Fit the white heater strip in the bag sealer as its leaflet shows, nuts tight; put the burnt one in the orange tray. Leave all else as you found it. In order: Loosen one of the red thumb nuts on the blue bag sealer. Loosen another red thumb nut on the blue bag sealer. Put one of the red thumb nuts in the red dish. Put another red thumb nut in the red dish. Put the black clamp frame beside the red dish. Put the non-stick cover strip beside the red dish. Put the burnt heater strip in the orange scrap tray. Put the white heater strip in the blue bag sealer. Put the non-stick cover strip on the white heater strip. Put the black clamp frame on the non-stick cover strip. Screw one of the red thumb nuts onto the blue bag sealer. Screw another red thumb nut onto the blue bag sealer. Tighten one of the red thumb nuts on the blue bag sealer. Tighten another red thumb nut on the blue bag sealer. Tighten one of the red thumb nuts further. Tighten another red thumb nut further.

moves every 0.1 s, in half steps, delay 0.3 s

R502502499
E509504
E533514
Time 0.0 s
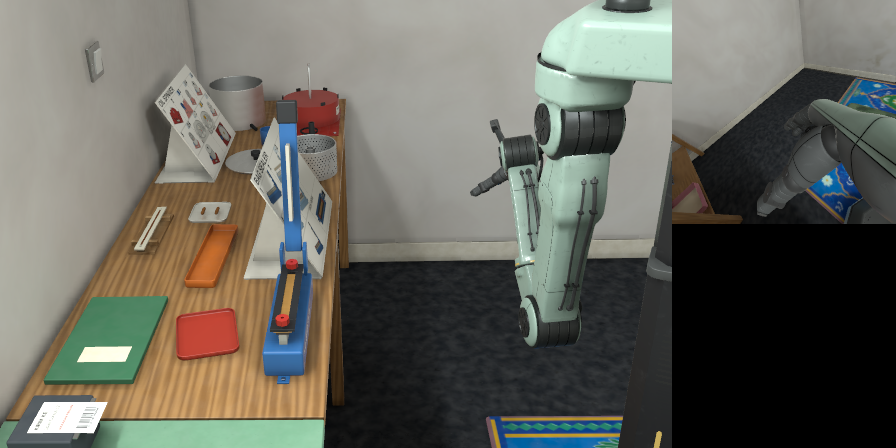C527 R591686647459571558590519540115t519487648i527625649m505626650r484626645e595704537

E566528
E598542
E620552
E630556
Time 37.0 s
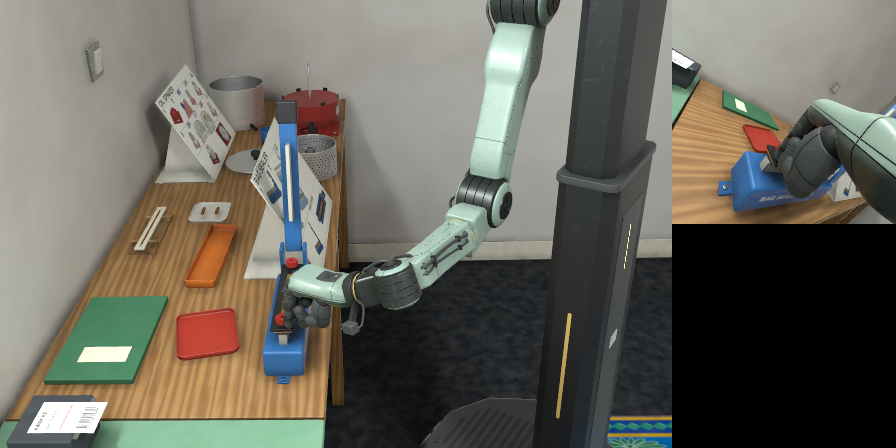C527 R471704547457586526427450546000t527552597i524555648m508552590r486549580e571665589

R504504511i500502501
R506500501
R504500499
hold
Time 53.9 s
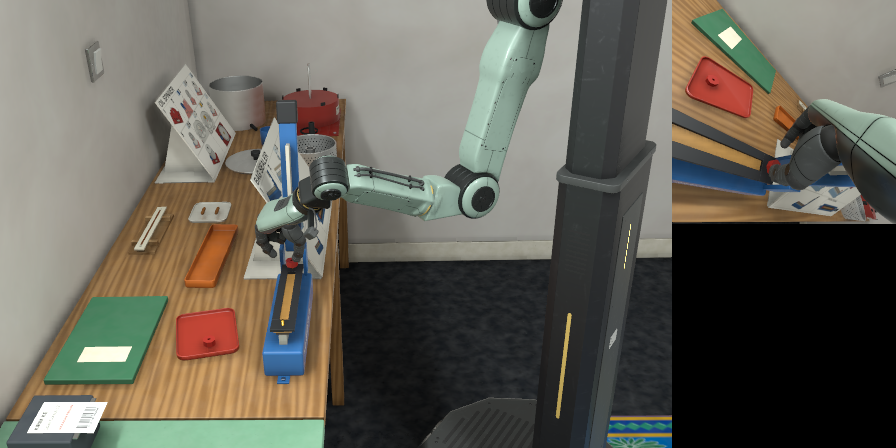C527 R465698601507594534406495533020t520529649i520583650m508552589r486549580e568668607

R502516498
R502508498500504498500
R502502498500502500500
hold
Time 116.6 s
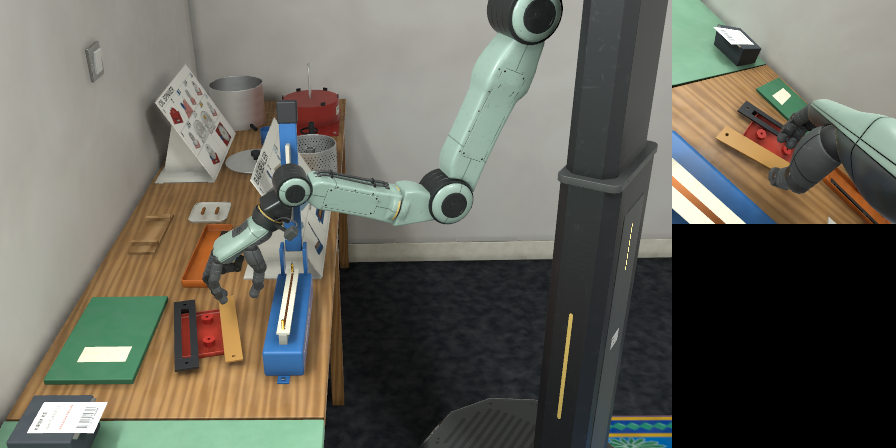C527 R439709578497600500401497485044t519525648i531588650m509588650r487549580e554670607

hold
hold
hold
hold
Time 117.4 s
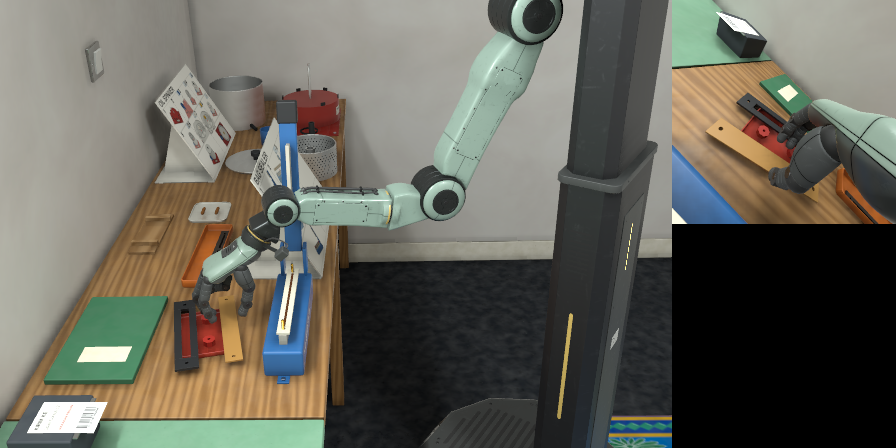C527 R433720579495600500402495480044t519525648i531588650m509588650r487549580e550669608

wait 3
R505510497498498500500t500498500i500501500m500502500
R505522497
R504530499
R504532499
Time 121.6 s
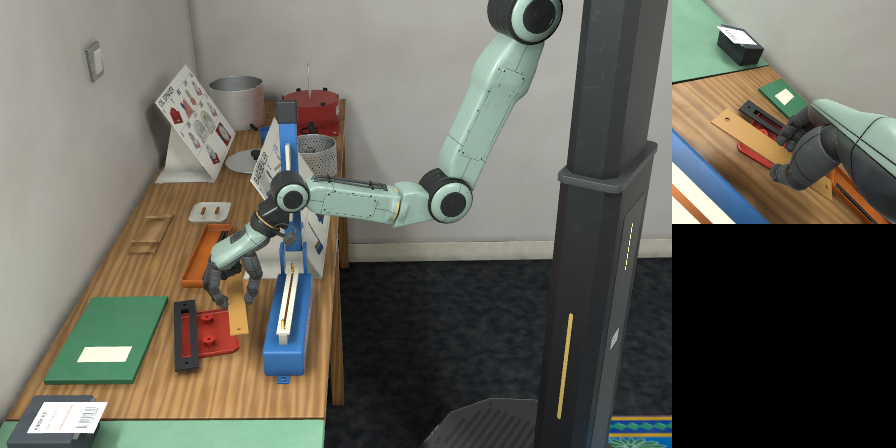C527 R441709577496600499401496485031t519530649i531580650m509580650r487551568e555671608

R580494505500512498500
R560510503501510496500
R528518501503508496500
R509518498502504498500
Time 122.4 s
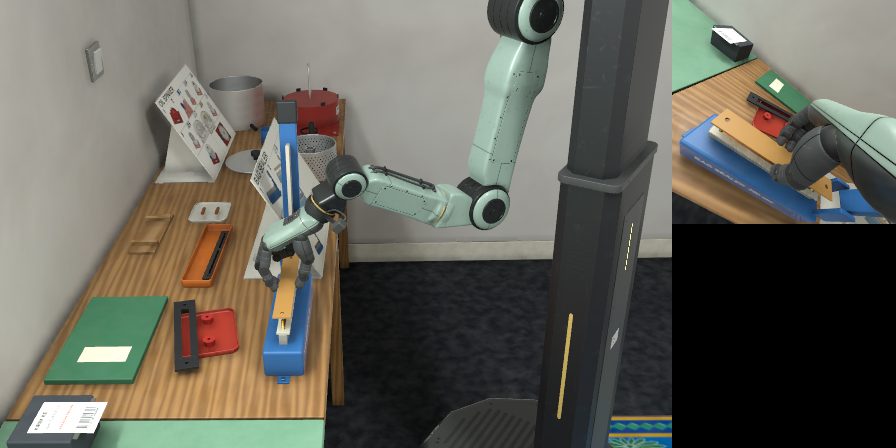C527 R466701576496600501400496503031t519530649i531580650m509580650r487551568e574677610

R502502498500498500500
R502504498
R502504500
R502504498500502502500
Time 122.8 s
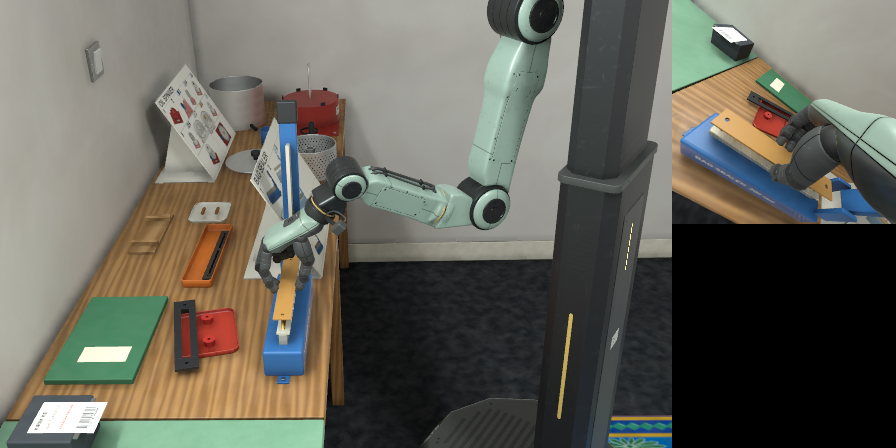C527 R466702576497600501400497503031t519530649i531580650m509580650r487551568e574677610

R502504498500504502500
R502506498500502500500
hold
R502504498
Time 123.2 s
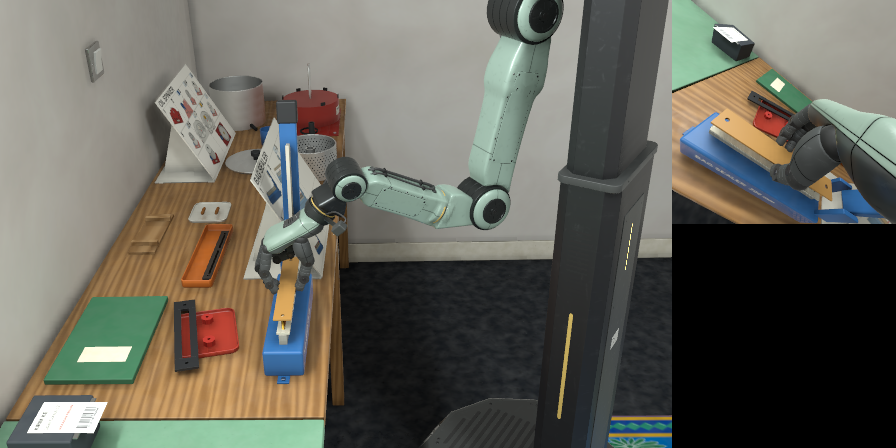C527 R466702576496600500400496503031t519530649i531580650m509580650r487551568e575677610

R502506498
R502508498
R502510500
R502512500
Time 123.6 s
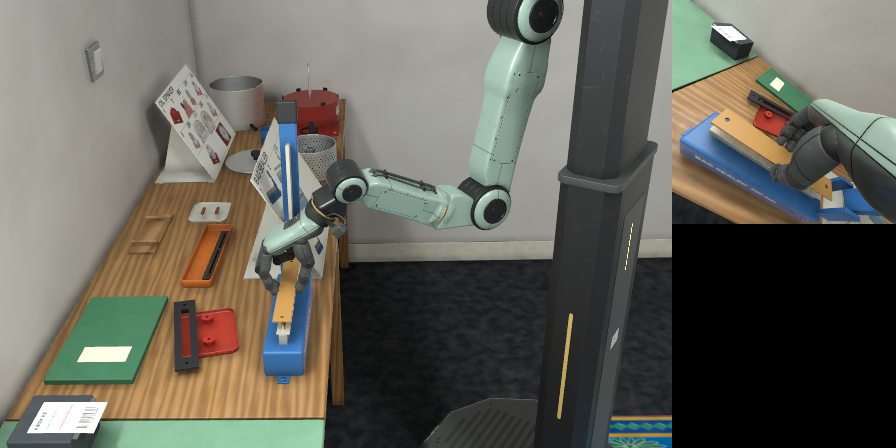C527 R466703576496600500400496504031t519530649i531580650m509580650r487551568e575677610

hold
hold
hold
R502508498
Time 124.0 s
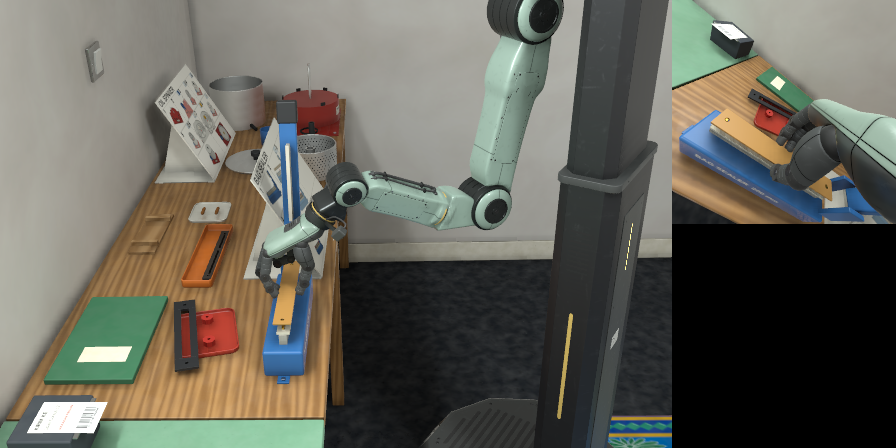C527 R466705576496600500400496504031t519530649i531580650m509580650r487551568e576677610

R502514498
R502518498
R502516498
R502510498
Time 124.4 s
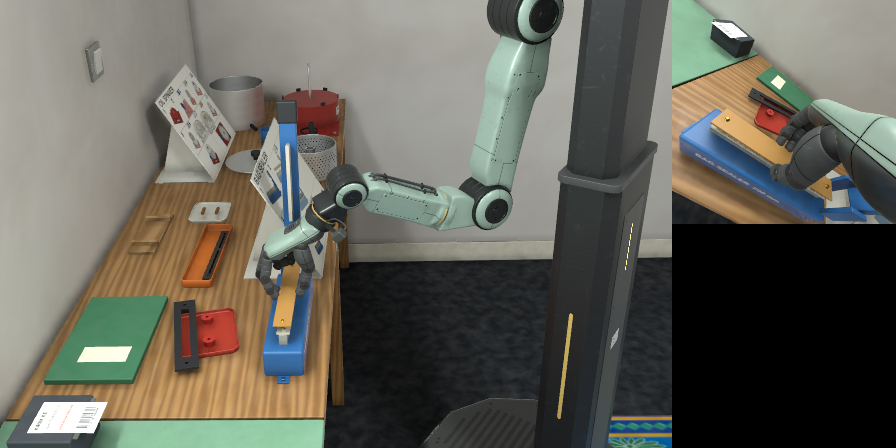C527 R466706576496600500400496504031t519530649i531580650m509580650r487551568e576677611

hold
hold
Rt501512497i500495499m499495498r500501500
Rt500504499i500498499m500498499
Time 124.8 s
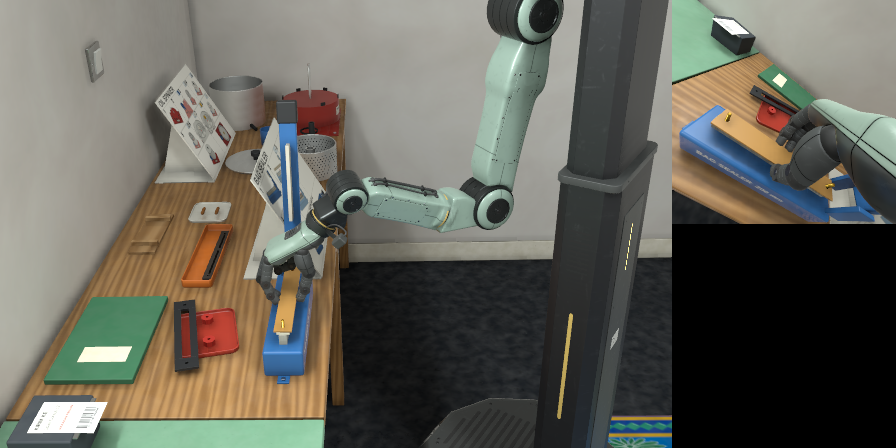C527 R466709576496600500400496504031t519530648i531580650m508581650r487551568e577677611

Rt500499500i500501500m500501500r500499500
Rr500499500
Rt500499500i500501500m500501500
Ri500501500m500501500
Rt500497500i500503500m500503500
Rt500494500i500506500m500507500r500499503
Rt501491500i500509500m500510500r500499506
Ri500509500m500509500r500498509
Rr500499507
Rr500499506
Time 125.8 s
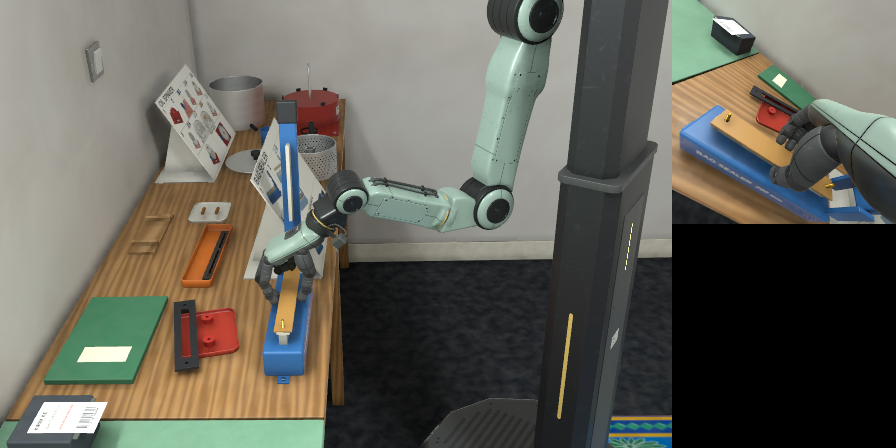C527 R466709576496600500400496504040t519526649i531585650m509585650r487550568e577677611

Rr500500503
Rr500500502
R502500498
R502494498
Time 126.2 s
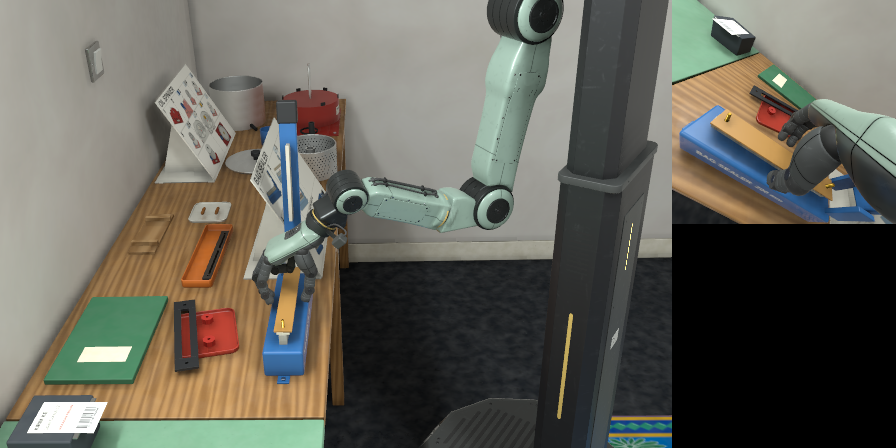C527 R466709576496600500400496504056t520519649i531593650m509594650r487548577e577677611

R500482498
R492458499
R480440498
R448458496500496500500
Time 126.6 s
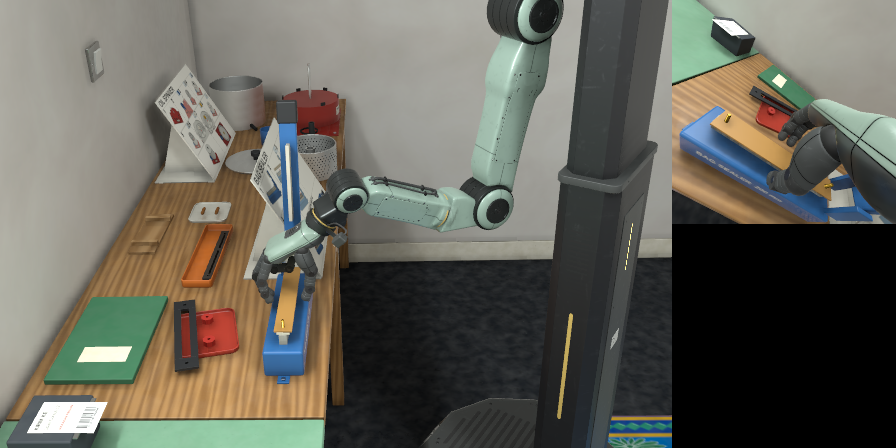C527 R466707576496600500400496504056t520519649i531594650m509594650r487548579e577677611

R414490494500494500500
R399514495500492498500
R399526495500490500500
R405536494500490502500
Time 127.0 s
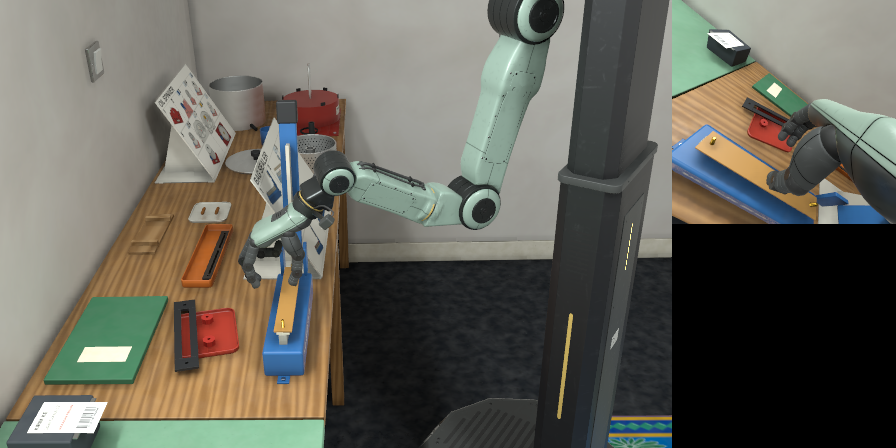C527 R455698576496600500400496501056t520519649i531594650m509594650r487548579e564674607

R409540495500490502500
R413538496499488504500
R420536495497488504500
R429534497497488504500
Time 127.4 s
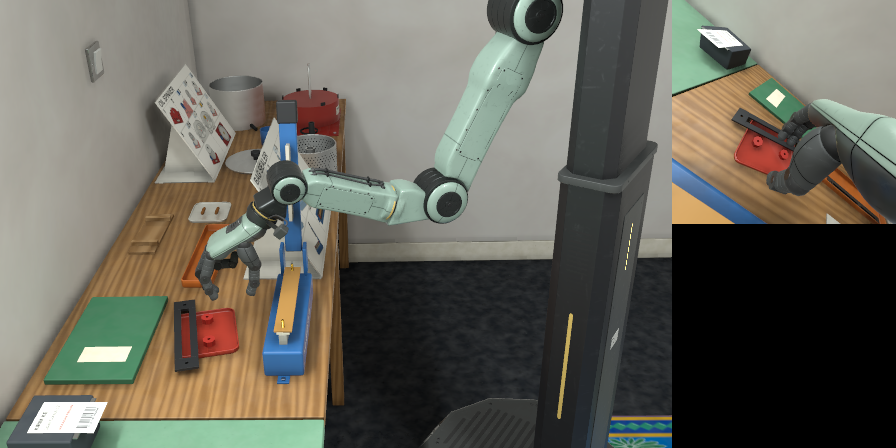C527 R433705575498600500400498493056t520519649i531594650m509594650r487548579e547666604

R440532497499490504500
R447532498500492502500
R464532499500492502500
R482530499499492504500
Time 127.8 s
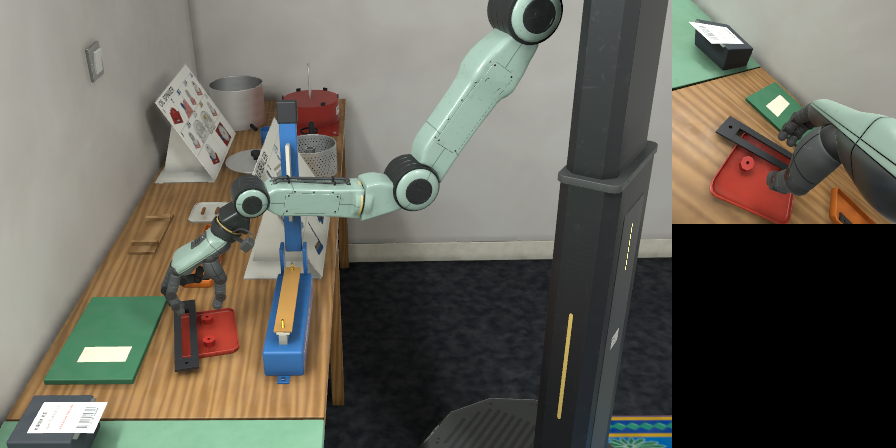C527 R418712574498600499401498485056t520519649i531594650m509594650r487548579e536660603

R498522500
R504510501
hold
R504500499500500500500
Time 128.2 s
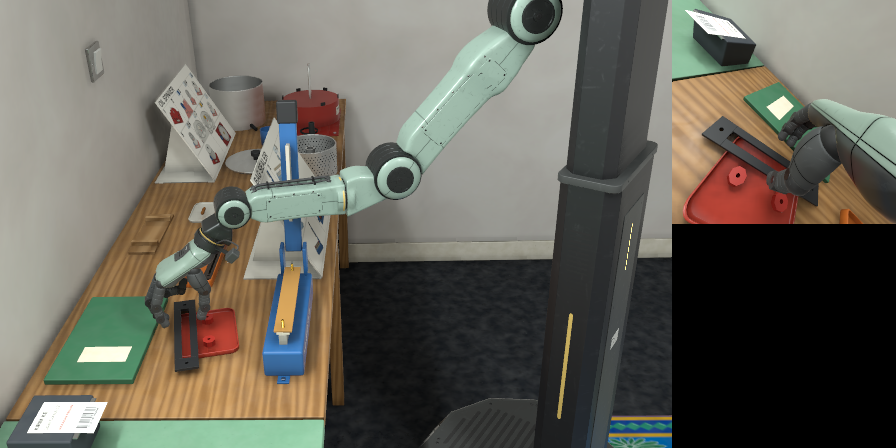C527 R410719574497600499402497479056t520519649i531594650m509594650r487548579e526652603

hold
hold
R502508498t500498500i500502500m500502500
R503518496
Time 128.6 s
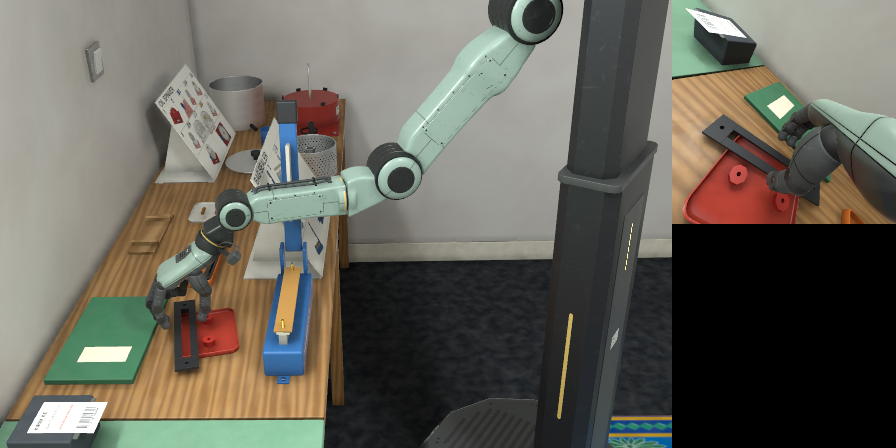C527 R411719574497600499402497479056t520519649i531594650m509594650r487548579e527653603

R505528495500498500500
R505532497
R502528498
R502518498
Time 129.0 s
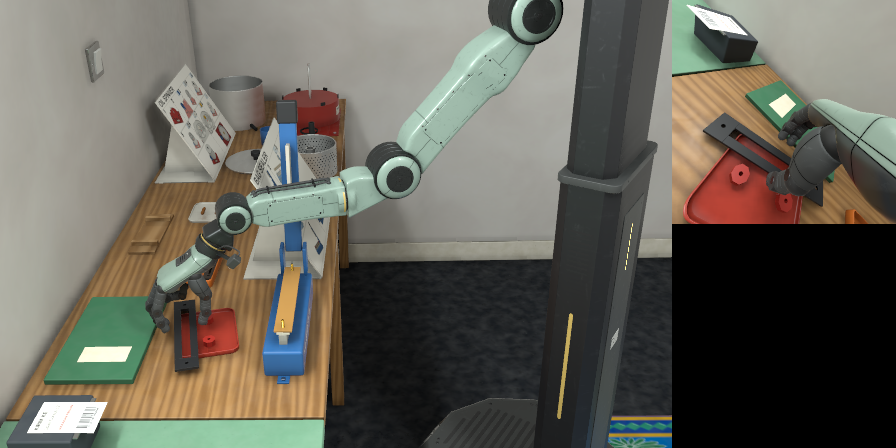C527 R411722573497600499402497479059t520517649i531595650m509596650r487548579e526652603

R504510499
hold
hold
hold
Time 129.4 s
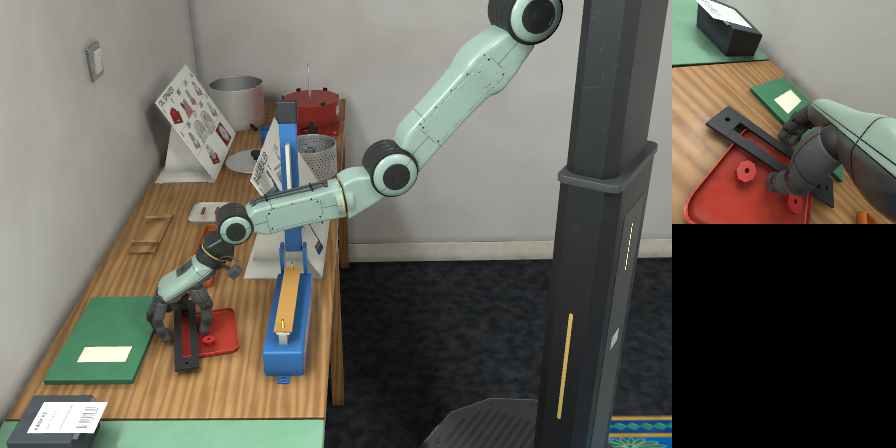C527 R410727573497600499402497479060t520517649i531595650m509596650r487548579e524650602

Rt500502500i500498500m500497500
Rt500506500i500495500m500494500
Rt500509500i500491500m500491500
Rt500512500i500489500m500490500
Rt500511500i500489500m500489500
Rt500499500i499500500m500499500
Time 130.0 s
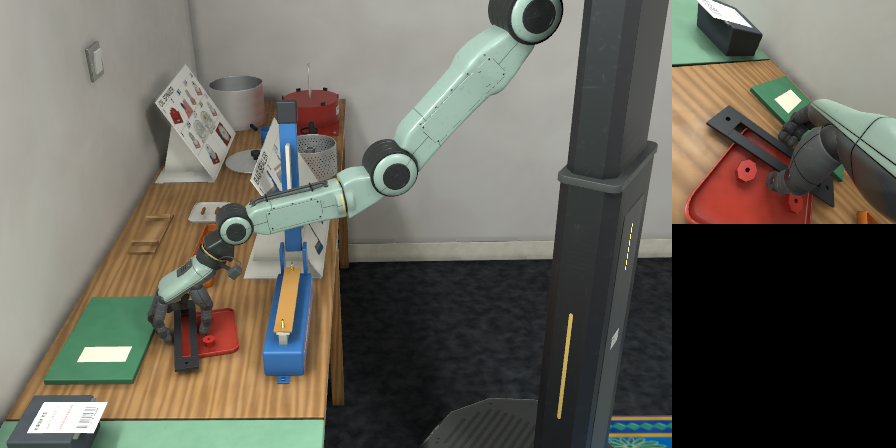C527 R410727573497600499402497479054t520519649i531592650m509592650r487548579e524650602

Rt500507498i499498499m499497498r500500499
Rt501515497i499495498m499495497r500500496
Rt502520496i499492498m499492497
R504496499r500500496
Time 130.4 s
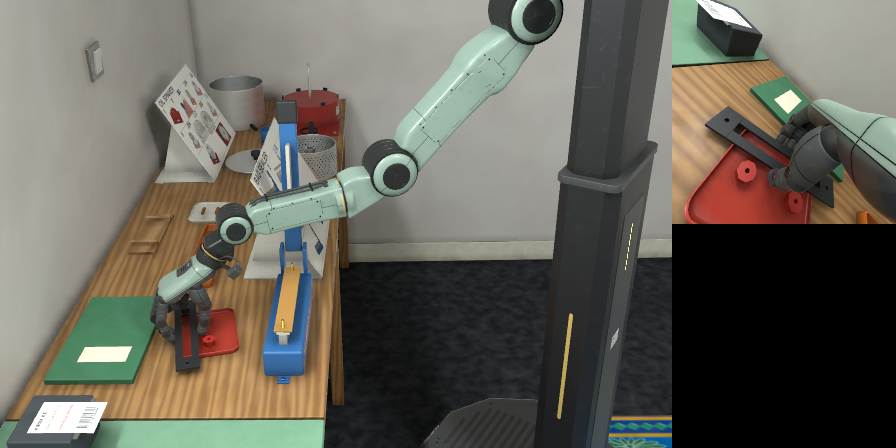C527 R410727573497600499402497479045t519522649i531586650m509586651r487548579e524650602

R504488499t502520496i499491498m500491497r500500497
R502478498t501519496r500500497
R502474500r500501497
R504476501r500501497
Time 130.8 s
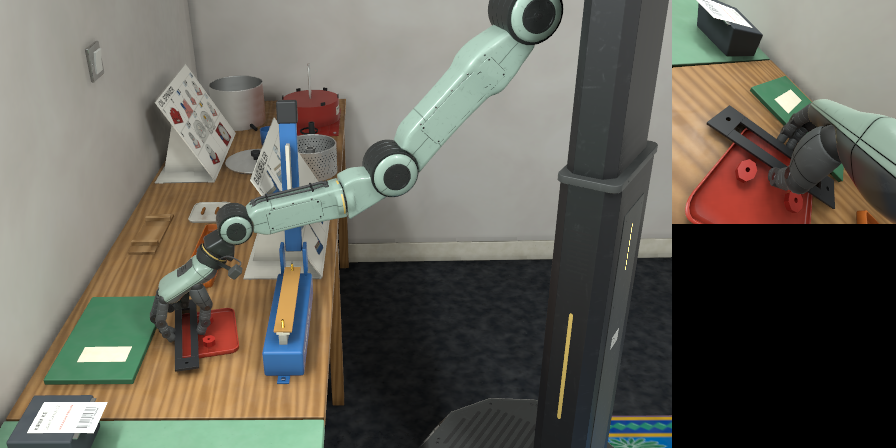C527 R411727573497600499402497479043t520524648i530586650m508586650r487548575e525651602

R504482499
R502492498r500501497
hold
hold
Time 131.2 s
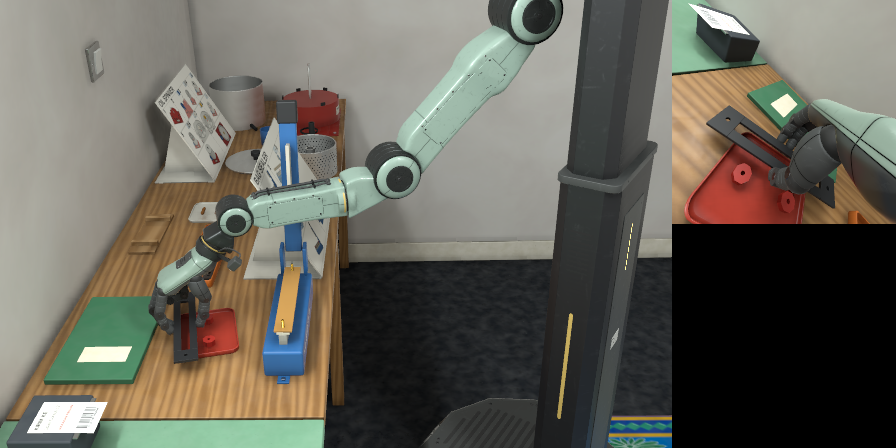C527 R411721573497600499402497479043t520524648i530586650m508586650r487549571e526652603

Rr500502498
hold
hold
R504498501
R504496501
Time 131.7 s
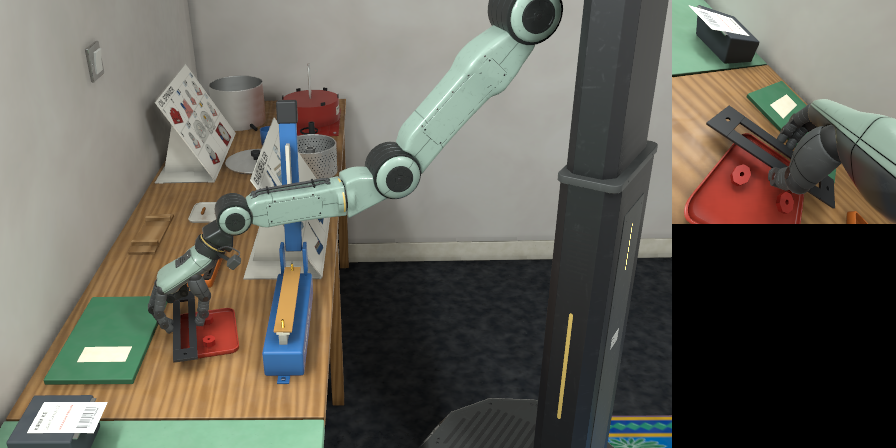C527 R410721573497600499402497479043t520524648i530586650m508586650r487551568e526652603

hold
hold
R504498499
R506484499
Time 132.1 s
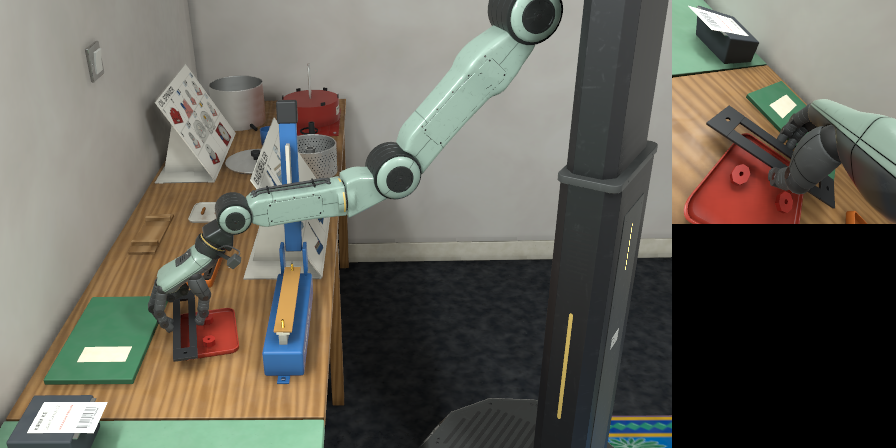C527 R410721573497600499402497479043t520524648i530586650m508586650r487552567e526652603

R513468498
R531458498500502500500
R551458499500506500500
R559458499500508500500
R572464495500508498500
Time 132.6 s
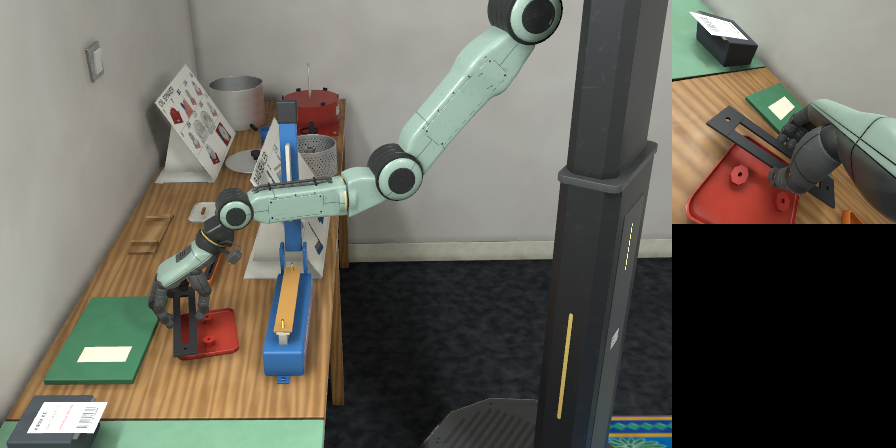C527 R411717573497600499402496479043t520524648i530586650m508586650r487552567e528654603

R585470494500510498500
R595472493500512498500
R603468493501512496500
R606468500501510496500
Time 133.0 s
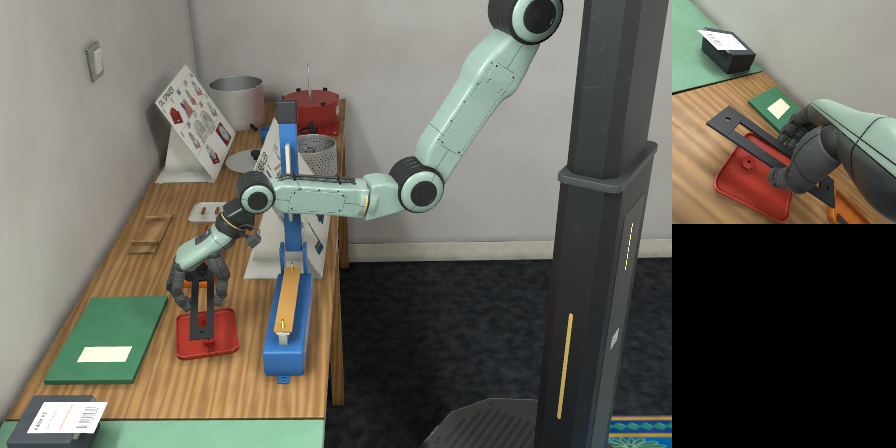C527 R424708573496600499401496484043t520524648i530586649m508585650r487552567e540663604

R609470506500510498500
R604482511501508496500
R597498514501508496500t500519497
R571514511501508496500
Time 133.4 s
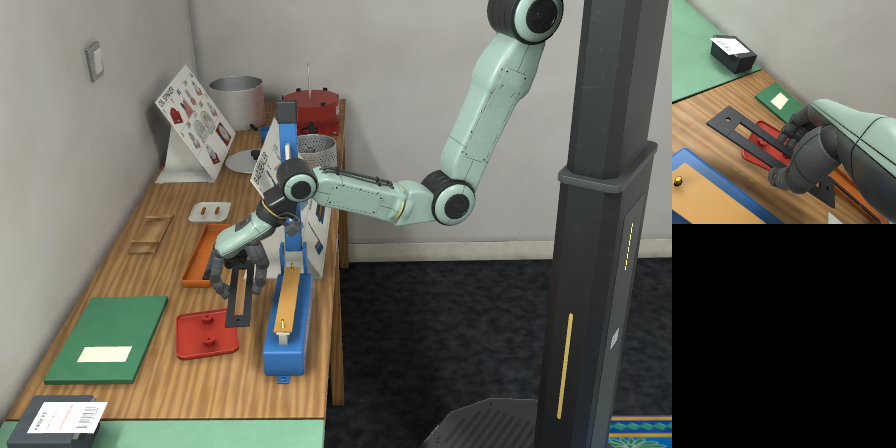C527 R445701573496600499400496493043t520524648i530586649m508586650r487552567e557671606

R536522505501506496500
R512520500
hold
hold
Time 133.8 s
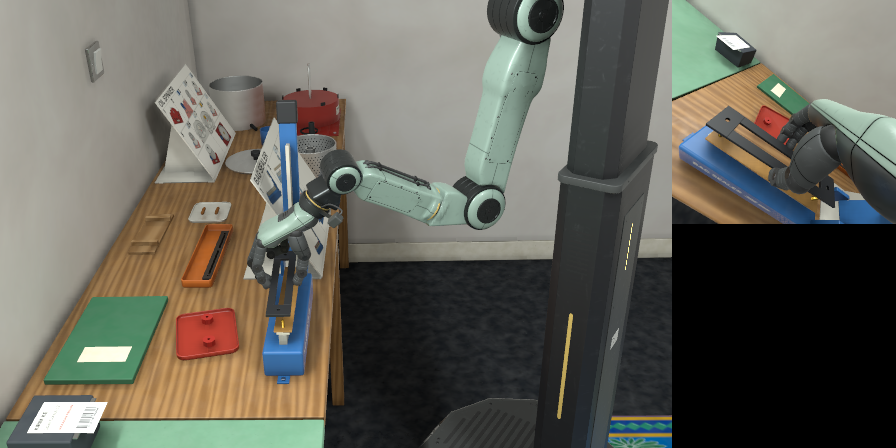C527 R465699576496600499400496500043t519524649i530586649m508586650r487552567e573676610

hold
hold
hold
R501502496
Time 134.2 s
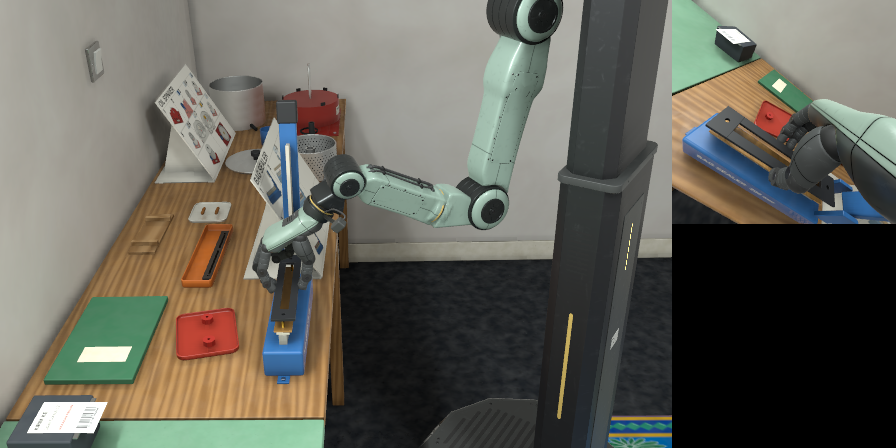C527 R466701576498600499400498501043t519524649i530586649m508586650r487552567e574676610

R501502496500504498500
R500500498500506498500
hold
hold
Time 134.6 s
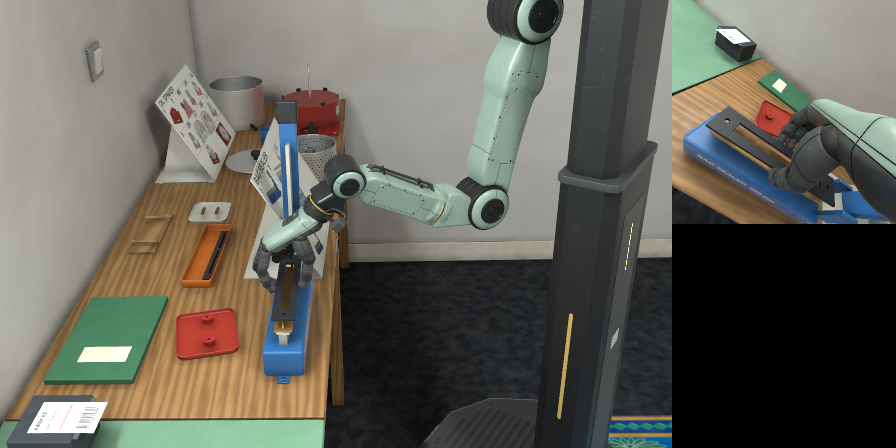C527 R466701576498600499400498501043t519524649i530586649m508586650r487552567e574676610

hold
hold
hold
R502502498
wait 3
R500504498t502520496i500491499m499491498
R500506498
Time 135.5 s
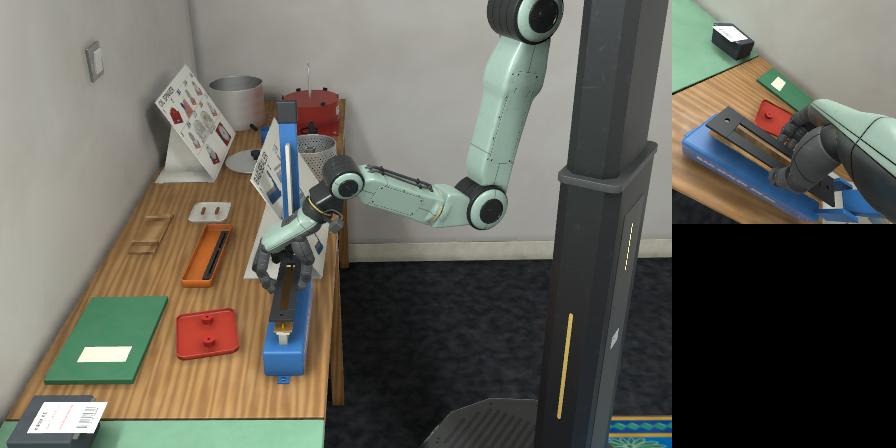C527 R466702576499600499400499503043t519524649i530586649m508586650r487552567e573676610

R502506498
R502506500
R502508500
R502510498
R502510498
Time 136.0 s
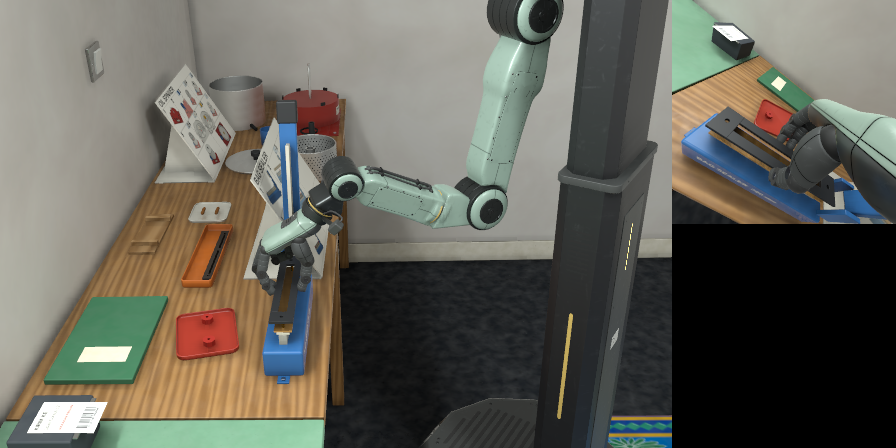C527 R466702576499600499400499503043t519524649i531586650m508586650r487552567e573676610

R502510498
hold
hold
hold
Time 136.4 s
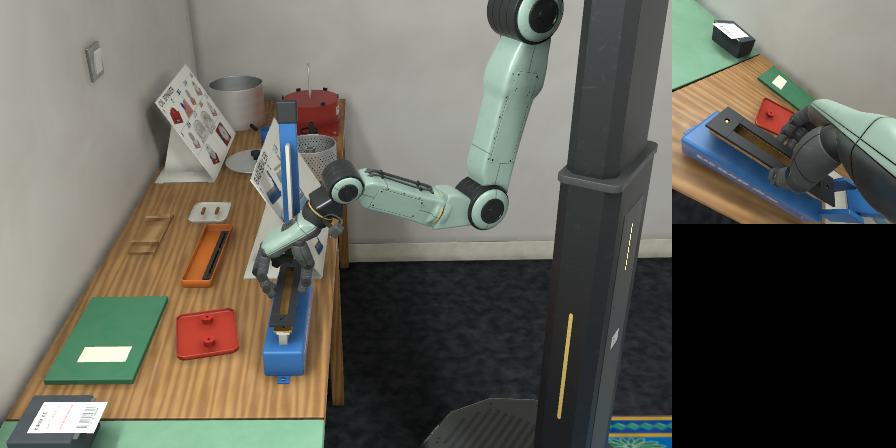C527 R466704576499600499400499503043t519524649i531586650m508586650r487552567e574676610

R502504498
R502510498
R502514498
R502512498
